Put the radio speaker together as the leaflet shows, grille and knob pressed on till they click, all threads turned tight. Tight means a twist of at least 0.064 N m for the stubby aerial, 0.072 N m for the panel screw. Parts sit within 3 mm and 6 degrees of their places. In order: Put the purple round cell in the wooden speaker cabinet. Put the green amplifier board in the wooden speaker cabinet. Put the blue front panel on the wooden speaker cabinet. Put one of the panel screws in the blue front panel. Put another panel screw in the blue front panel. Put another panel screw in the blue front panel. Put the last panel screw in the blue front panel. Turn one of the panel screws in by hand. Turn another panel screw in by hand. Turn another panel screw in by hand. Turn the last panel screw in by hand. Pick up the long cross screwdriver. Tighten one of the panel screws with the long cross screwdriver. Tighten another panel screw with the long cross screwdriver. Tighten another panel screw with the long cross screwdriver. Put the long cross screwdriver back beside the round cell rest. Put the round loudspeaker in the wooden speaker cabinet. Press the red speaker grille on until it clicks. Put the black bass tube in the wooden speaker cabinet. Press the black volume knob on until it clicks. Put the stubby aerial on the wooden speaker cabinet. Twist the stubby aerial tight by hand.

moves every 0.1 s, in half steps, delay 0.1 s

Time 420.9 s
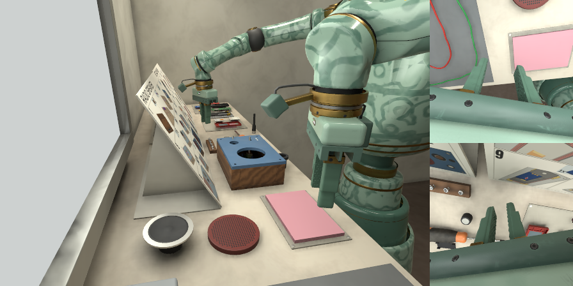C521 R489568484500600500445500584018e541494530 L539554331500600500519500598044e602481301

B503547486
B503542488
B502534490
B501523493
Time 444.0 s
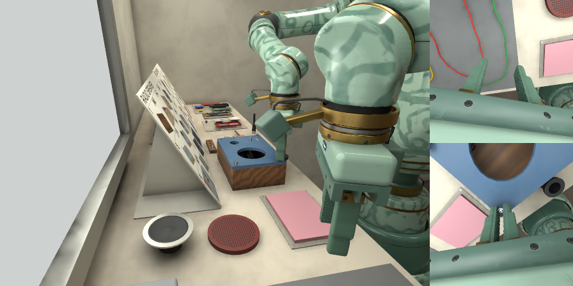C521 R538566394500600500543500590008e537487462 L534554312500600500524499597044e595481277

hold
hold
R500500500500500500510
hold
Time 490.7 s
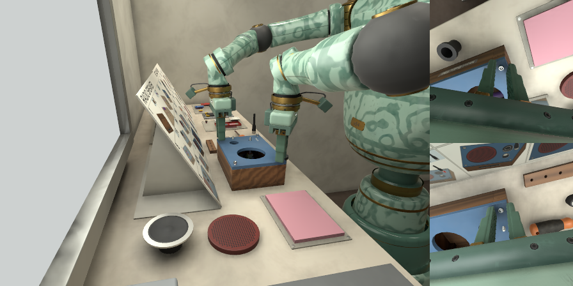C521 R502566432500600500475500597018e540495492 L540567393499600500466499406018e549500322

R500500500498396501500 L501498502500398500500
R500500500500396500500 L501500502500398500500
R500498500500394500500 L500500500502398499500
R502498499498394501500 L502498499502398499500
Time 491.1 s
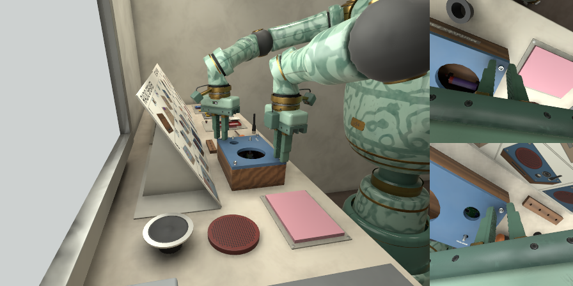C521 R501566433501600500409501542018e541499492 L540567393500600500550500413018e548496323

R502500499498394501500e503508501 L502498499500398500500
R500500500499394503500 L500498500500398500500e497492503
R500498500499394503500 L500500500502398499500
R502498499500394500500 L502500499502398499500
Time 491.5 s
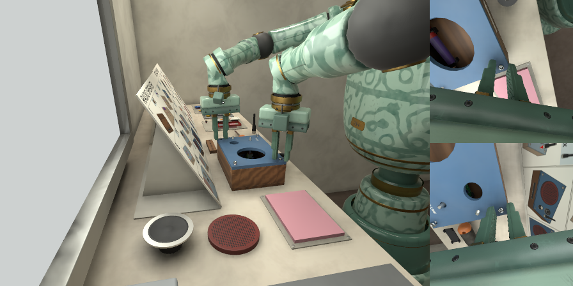C521 R501566432500600500404500473018e542501492 L540567393500600499593500464018e547494323

R502498499500394500500 L502498499500398500500
R502500499498394501500 L501498502500398500500
R500500500498396501500 L501498502500398500500
R500498500501396502500 L500498500500398500500
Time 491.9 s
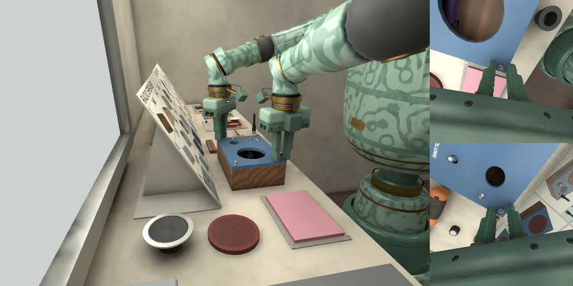C521 R502566432500600500452500412018e542504492 L540567393500600500592500539018e547492324

R502498499501394502500 L502500499502398499500
R500498500498400501500 L502500499503398501500
R500500500498438501500 L502498499500398500500
R500500500500478500500 L501498502500404500500
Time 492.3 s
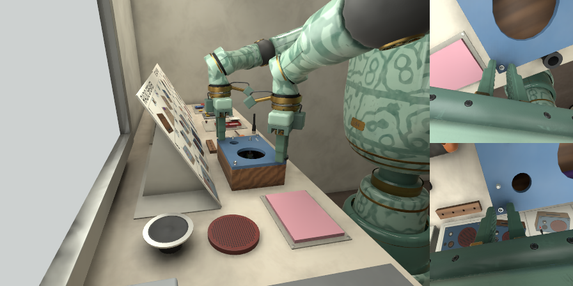C521 R501566432500600500533500405018e544507492 L540567393500600500530500595018e546487325

L501498502502440499500
hold
L501500497500498500500
L500500500
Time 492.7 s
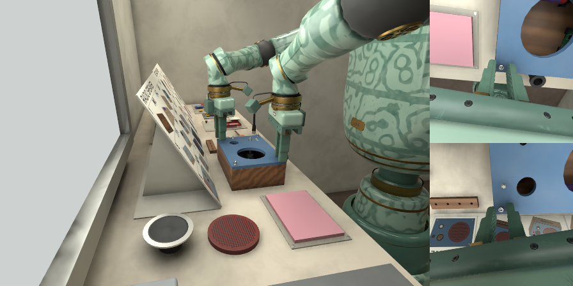C521 R501566432500600500537500407018e543507491 L540567393501600501494499600018e545486325

R503498501500502500482 L500500500500500500482
hold
R500500500500500500500
hold
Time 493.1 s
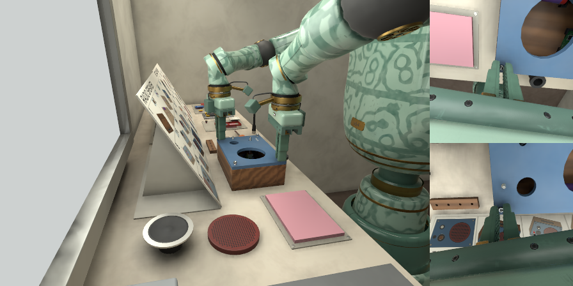C521 R502566432500600500536500407007e543507491 L540567393500600500494500600008e545486325

R502500499500506500500 L502498499500508500500
R502500499500544500500 L502498499498542501500
R502500499500584500500 L502498499498580501500e503518497
R502500499500602500500 L502500499500598500500
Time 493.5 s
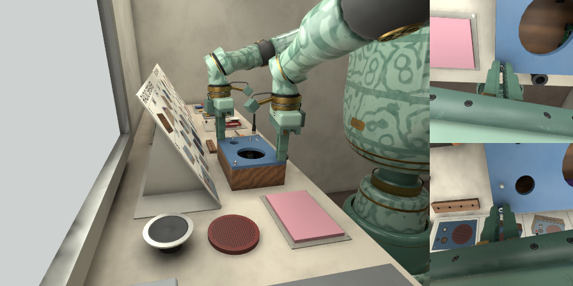C521 R501566432500600500523500403007e543507491 L540567393500600500508500600007e545487325

R502500499500606500500 L502500499500602500500
R502500499502606499500 L502500499498602501500
R502500499502604499500 L502500499498602501500
R502500499500604500500 L502500499500602500500
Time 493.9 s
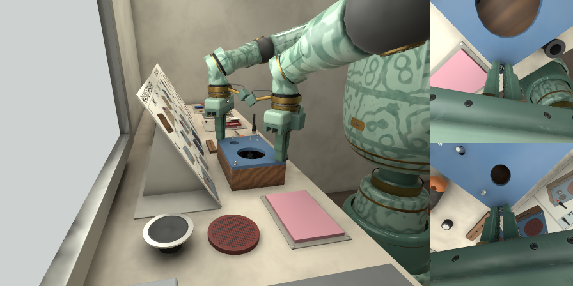C521 R501566433500600500447500415007e542504492 L540567393500600500574500568007e546491324

R501500497500606500500 L502500499500602500500
R501500497500606500500 L502500499498602501500
R501500497500606500500 L502500499498602501500
R501500497500606500500 L502500499498602501500
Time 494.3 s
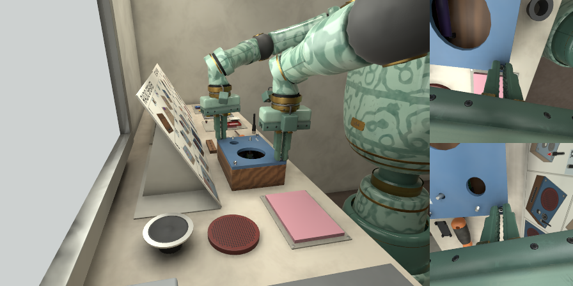C521 R502566433500600501402500478007e542501492 L540567393500600500600500497007e547493323

R501500497500606500500 L502500499500602500500
R501500497500606500500 L502500499500602500500
R501500497500606500500 L502500499498602501500
R499500498500606500500e495478498 L502500499498602501500
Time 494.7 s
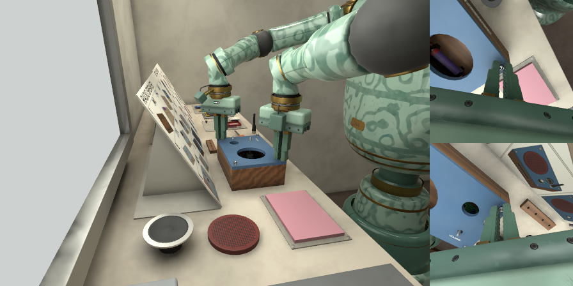C521 R502566433500600501422500563007e541497492 L540567393500600500563500422007e548497323

R499500498500606500500 L502500499500602500500
R499500498500606500500 L502500499499602498500e507520497
R499500498500604500500 L502500499498602501500
R499500498500606500500 L502500499498602501500
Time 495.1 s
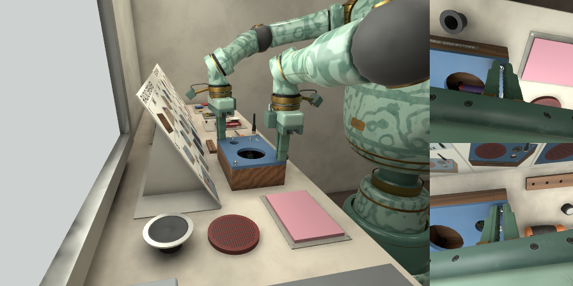C521 R502566432500600500481500598007e540494491 L540567393500600500500500400007e549499322

R500500500500606500500 L502500499500602500500
R500500500502606499500 L502500499499602498500
R500500500503606501500 L502500499498602501500
R500500500503606501500 L502500499498602501500
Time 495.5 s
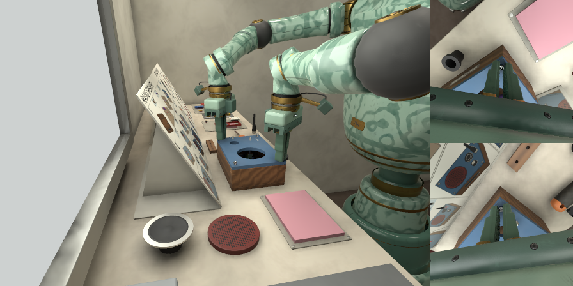C521 R502566432501600500556500583007e539490491 L540567393500600500431500428007e550502322

R501500502500598500500 L502500499498602501500
R501500502500562500500 L502500499499602498500
L502500499497596499500
L502500499498560501500
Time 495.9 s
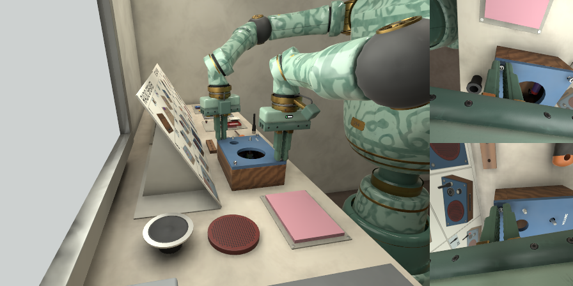C521 R501566432500600499595500531008e539487490 L540567393500600501400500497007e551505322

L502500499500522500500
hold
hold
L502500499500498500511
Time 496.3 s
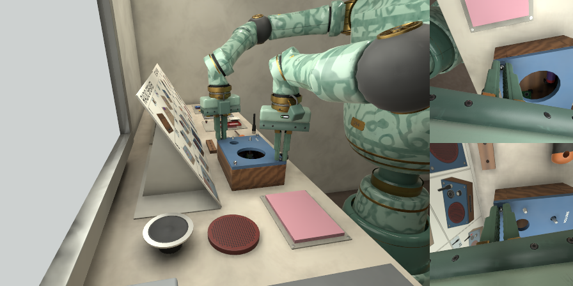C521 R501566432500600499596500530007e539487490 L540567393500600500403500524007e551506322

hold
hold
L500498500
L500498500500492500500
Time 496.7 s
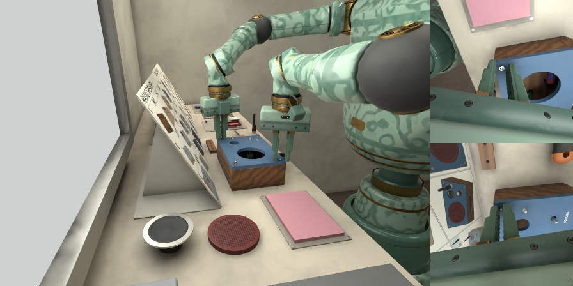C521 R501566432500600499596500530007e539487490 L540567393500600500403500523018e551506322

L500498500500454500500
L500498500500412500500e497494499
L501498502500394500500
L501500502500392500500
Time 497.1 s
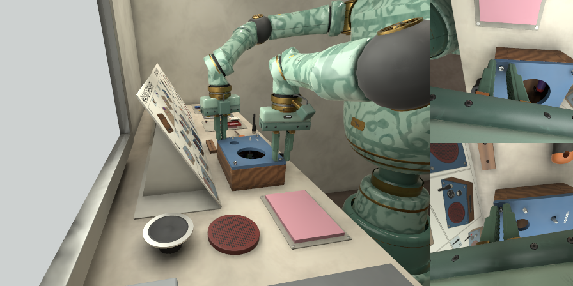C521 R501566432500600499596500530007e539487490 L540567393500600500402500480018e551504322

L501500502502390499500
L500498500503390501500
L502498499500390500500
L502498499500390500500
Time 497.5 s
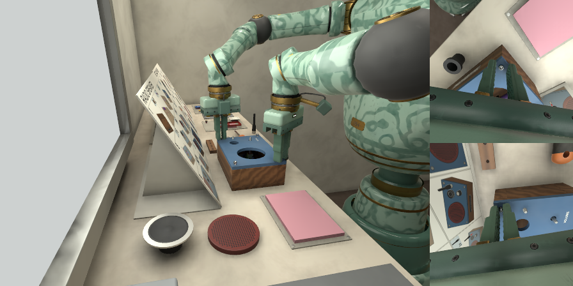C521 R501566432500600499596500530007e539487490 L540567393500600501440500420018e550502322

L501498502500390500500
L501500502502390499500
L500500500502390499500
L502498499500390500500
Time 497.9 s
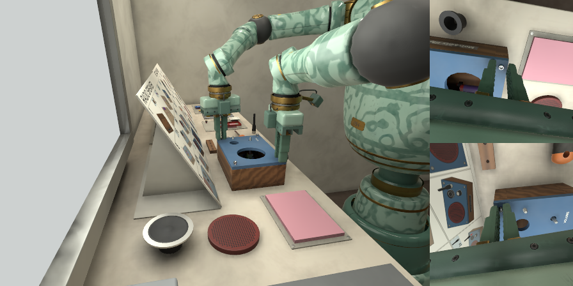C521 R501566432500600499596500530007e539487490 L540567393500600500519500402018e549498322

L501498502500390500500
L501500502500390500500
L500498500500390500500
L502498499502390499500e498492501
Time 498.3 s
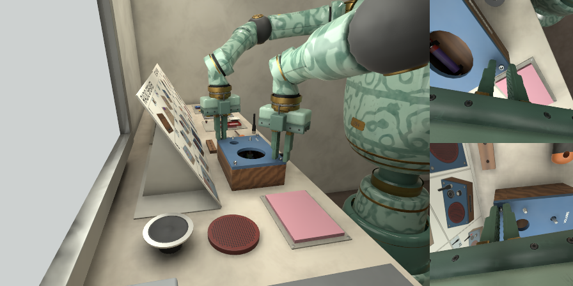C521 R501566432500600499595500530007e539487490 L540567393500600500585500447018e547495323

L503498501502392499500
L503500501502392499500
L500500500500390500500
L500498500500390500500
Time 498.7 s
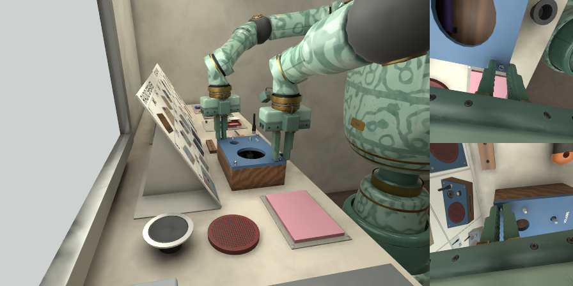C521 R501566432500600499595500530007e539487490 L540567393500600500596500526018e547492323

L500498500502390499500
L503498501502398499500
L501498502500436500500
L501498502500478500500
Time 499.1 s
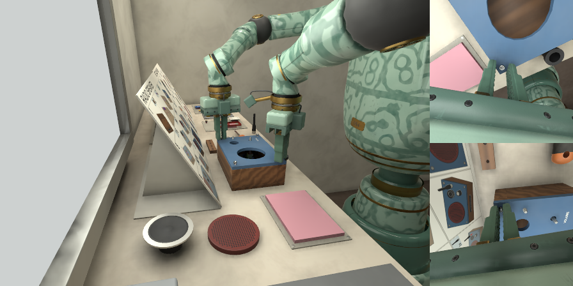C521 R501566432500600499595500530007e539487490 L540567393500600500547500588018e546489324

hold
L502500499500500500500
hold
hold
L500498500500500500482
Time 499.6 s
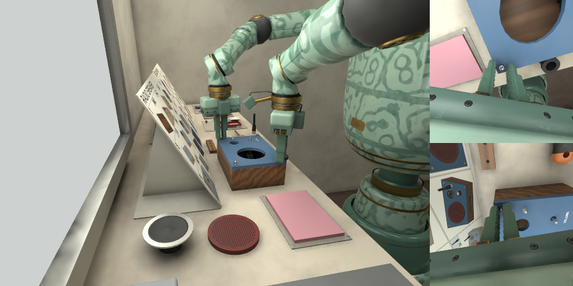C521 R501566432500600499595500530007e539487490 L540567393500600500538500593018e546488325

hold
hold
hold
L501498502500508500500
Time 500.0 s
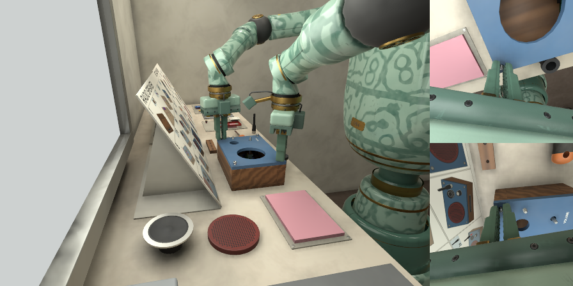C521 R501566432500600499595500530007e539487490 L540567393500600500538500593007e546488325

L501498502500546500500
L501498502500588500500
L501500502498606501500
L501500502498610501500
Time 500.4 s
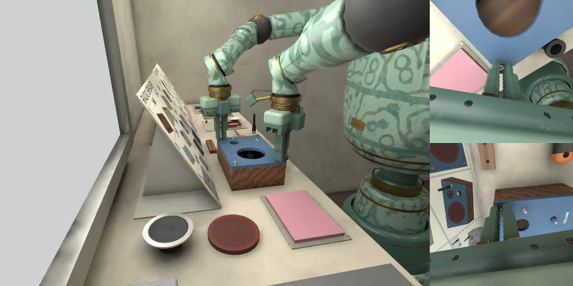C521 R501566432500600499595500530007e539487490 L540567393501600500574499567007e546490324

L501500502500610500500
L500500500500610500500
L500500500500610500500e507522495
L500500500500610500500
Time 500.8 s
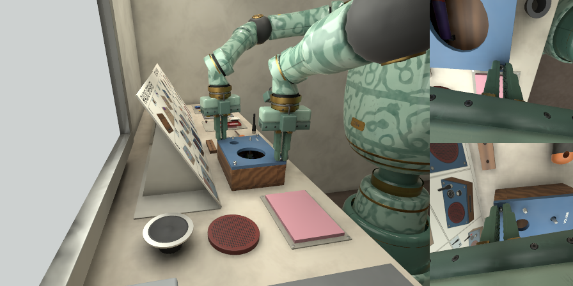C521 R501566432500600499595500530007e539487490 L540567393501600500600499491007e547493324

L501500502501608502500
L501500502499608503500
L502500499498610501500
L502500499500612500500
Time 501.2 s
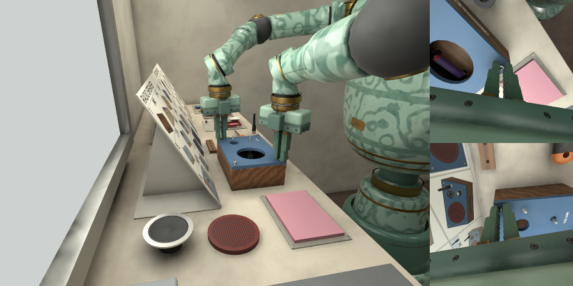C521 R501566432500600499595500530007e539487490 L540567393500600500553500415008e548497323

L502500499500610500500
L502500499498610501500
L503500501498612501500
L502500499498612501500
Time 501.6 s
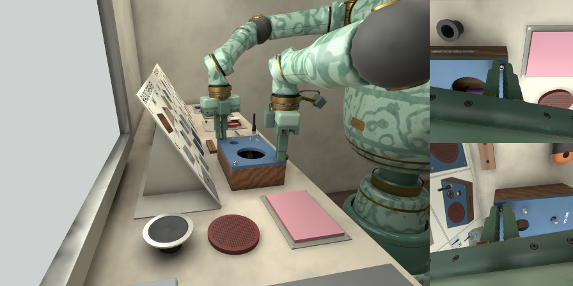C521 R501566432500600499595500530007e539487490 L540567393500600500473500404008e549500322

L502500499500610500500e507522497
L500500500500610500500
L500500500500610500500
L500500500498610501500
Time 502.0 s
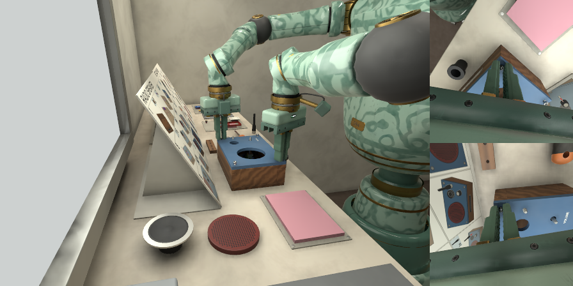C521 R501566432500600499595500530007e538487490 L540567393500600500416500446008e550503322

L502500499498610501500
L502500499498604501500
L500500500500564500500
L501500502500524500500
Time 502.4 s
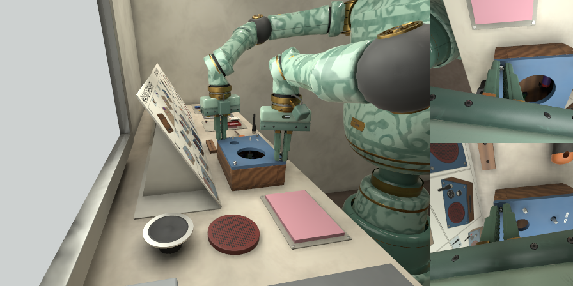C521 R501566432500600499595500530007e538487490 L540567393500600500402500519008e551506322

hold
hold
R500500500500456500511 L500480500500496500511
R500500500500408500500 L493460499500490500500
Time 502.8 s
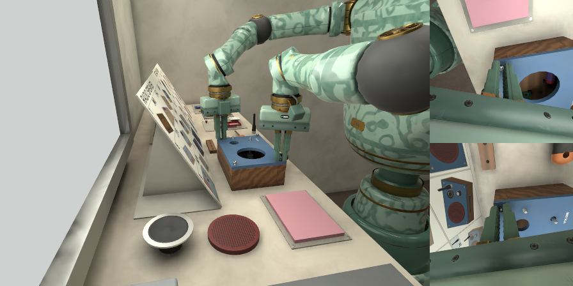C521 R501566432500600500591500542016e539488490 L540566393500600500403500522018e551505322

R500500500498390501500 L470458495500480500500
R502498499498390501500 L443472489500472500500
R500498500500390500500 L422484485500468500500
R500500500500390500500 L413494484500468500500
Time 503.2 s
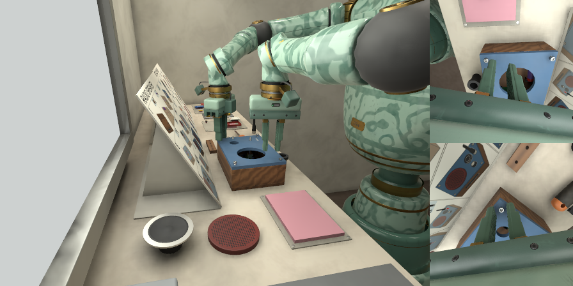C521 R502566432500600500531500595018e539492491 L529559391500600500400500504018e549499322

R500500500498390501500 L416504485500470500500
R501500502498390501500 L425510486501472502500
R500498500498390501500 L449518491501474502500
R502498499500390500500e502508499 L472524494501478502500
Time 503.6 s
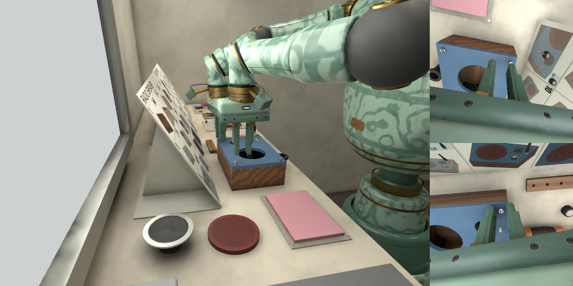C521 R501566433500600500460500592018e540495492 L514561389500600500401500484018e548499324

R502498499501390502500 L488518498
R502498499498390501500
R502500499498390501500
R500496500501396502500
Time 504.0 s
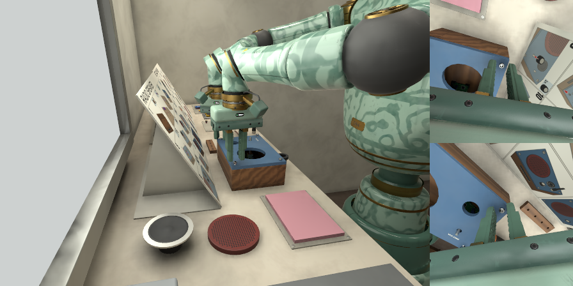C521 R502566432500600500405501532018e541498492 L511564388500600500403500477018e548501326

R503478501500430500500
R510460502500466500500 L500500500500498500500
R534462508500478500500
R561474512500474500500 L502498499
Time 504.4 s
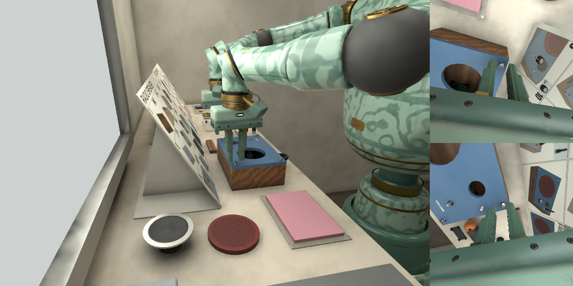C521 R503561433500600500401500487018e541498493 L511564388500600500403500477018e548501326

R580484515500470500500 L502498499
R591494516500468500500
R589504517500470500500
R580512515501472497500
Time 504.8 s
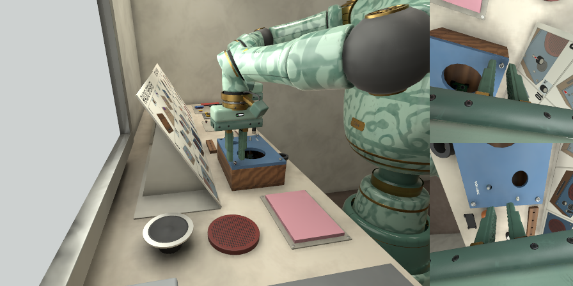C521 R520558436499600500406499465018e544496503 L511564388500600500403500477018e548501326

R556520509501474497500
R533526506499478498500
R516518502499488498500
hold
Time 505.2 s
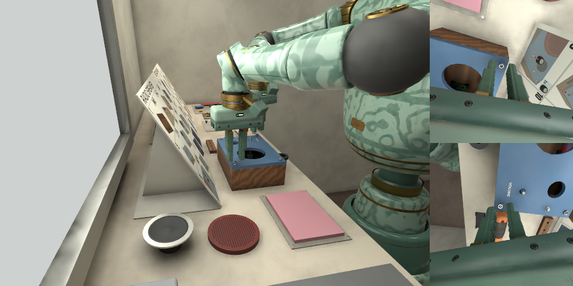C521 R531563437500600500414500448018e547500507 L511564388500600500403500477018e548501326

hold
hold
R500506500500484500500 L501504502500484500500
R500512500501466502500 L501510502500468500500
R500516500501460502500 L499512503500462500500
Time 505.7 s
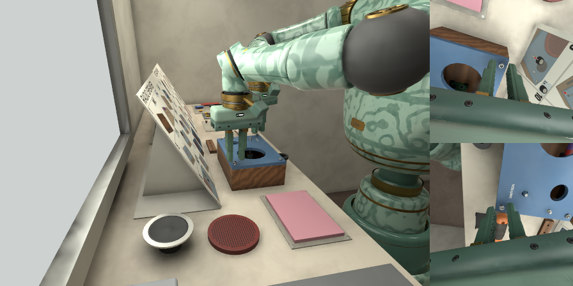C521 R531564437500600500419500441018e547501507 L511565388500600500405500469018e548502326

R500514500500458500500 L499512503500458500500
R500508500500438500500 L501508502500434500500
R500502500498418501500 L502502499500410500500
R500500500498408501500 L500498500501398502500
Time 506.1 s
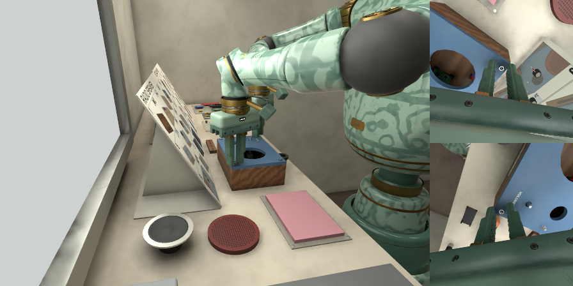C521 R531566437500600501443500418018e548504507 L511567389500600500421500439018e548501327

R500498500500406500500 L500498500501396502500
R502498499500406500500 L503498501502396499500
R502500499498406501500 L502498499502398499500
R500500500498406501500 L500500500500396500500
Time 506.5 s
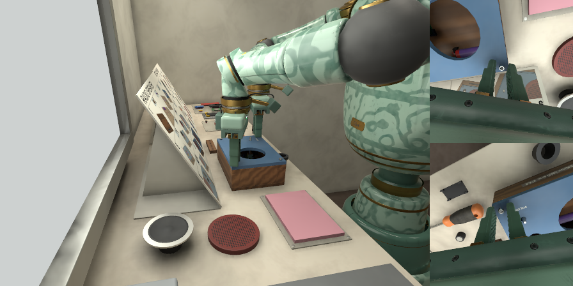C521 R531566437500600500518500402018e549507507 L511567389500600500496500400018e547498327

R500498500498406501500 L500500500500396500500
R503500501500406500500 L501498502500396500500
R500500500501406502500 L502498499500396500500
R500498500498406501500 L502498499503396501500
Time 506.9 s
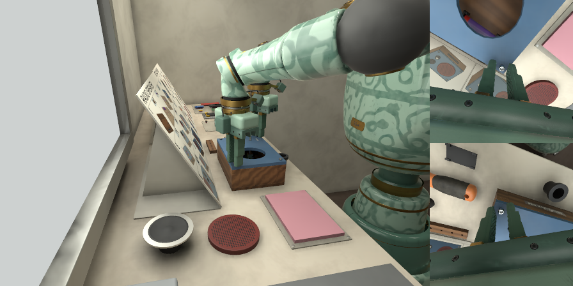C521 R531566437500600500572500430018e550508507 L511567389500600500560500420018e546496327

R502498499498412501500 L502498499503396501500
R502498499500444500500 L501500502500396500500
L501498502500398500500e493476509
Re504508500 L502500499502398499500
